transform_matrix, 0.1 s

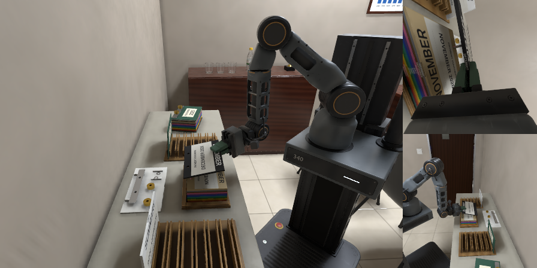R 392 -253 138, 96 -23 -18, 15 -14 98, 5. Base. Camera 908 212 569, -61 -64 -46, -72 70 -1
matrix: 0.247 0.151 0.957 0.392 0.964 -0.140 -0.226 -0.253 0.100 0.979 -0.180 0.138; gripper: 0.005
base: 0.000 0.000 0.000

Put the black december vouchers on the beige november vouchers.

matrix: 0.243 0.112 0.963 0.387 0.967 -0.101 -0.232 -0.251 0.071 0.989 -0.133 0.129; gripper: 0.000
